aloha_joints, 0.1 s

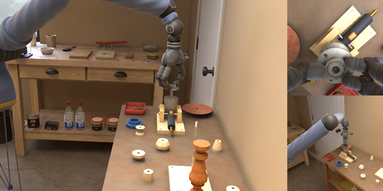R joints 3 125 -24 91 -67 34 -79, 489 -890 1038, 1 -1 -100, -98 19 -1, 25, tips 0 -25 159, 15 24 160, -15 21 160. Torso joints 579. Base. Camera -795 -1697 1504, 76 57 -32, 61 -79 4
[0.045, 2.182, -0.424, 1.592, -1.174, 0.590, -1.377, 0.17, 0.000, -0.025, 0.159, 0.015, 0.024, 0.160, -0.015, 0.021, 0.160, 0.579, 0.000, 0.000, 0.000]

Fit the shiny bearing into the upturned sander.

[0.044, 2.177, -0.425, 1.593, -1.170, 0.584, -1.375, 0.07, 0.000, -0.015, 0.155, 0.015, 0.013, 0.156, -0.015, 0.013, 0.156, 0.579, 0.000, 0.000, 0.000]
